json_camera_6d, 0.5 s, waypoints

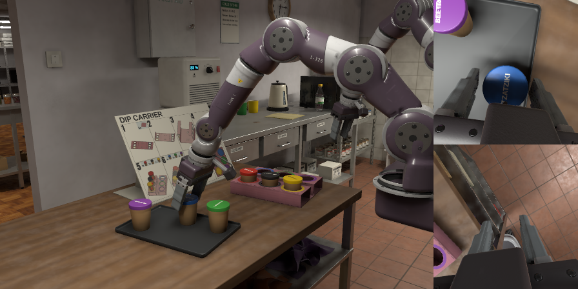R 451 -36 1415, -12 87 48, 89 -11 44, 40. L -81 148 1033, -30 86 41, 55 -20 81, 74. Base. Camera 447, -1 -97 -23
{"right": {"position": [0.451, -0.036, 1.415], "rotation": [-0.439, -0.480, 0.759, 0.890, -0.115, 0.442], "gripper": 0.040}, "left": {"position": [-0.081, 0.148, 1.033], "rotation": [-0.779, -0.470, 0.415, 0.551, -0.197, 0.811], "gripper": 0.074}, "base": [0.000, 0.000, 0.000]}

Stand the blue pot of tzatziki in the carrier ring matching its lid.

{"right": {"position": [0.451, -0.036, 1.416], "rotation": [-0.438, -0.477, 0.762, 0.890, -0.112, 0.441], "gripper": 0.040}, "left": {"position": [-0.081, 0.148, 1.033], "rotation": [-0.779, -0.470, 0.415, 0.551, -0.198, 0.811], "gripper": 0.049}, "base": [0.000, 0.001, 0.000]}
